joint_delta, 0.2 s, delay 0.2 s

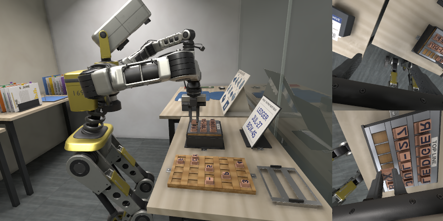R joints 100 15 -105 94 -81 77 0, 423 -10 870, 0 0 -100, 97 -23 0, 21. L joints 127 51 -108 91 113 -101 39, 447 276 1067, 0 0 -100, 0 -100 0, 110. Torso joints 344. Base. Camera 275 -892 1183, 2 96 -28, 100 -3 -5

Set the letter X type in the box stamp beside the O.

R498498499498497497500479 B500500500
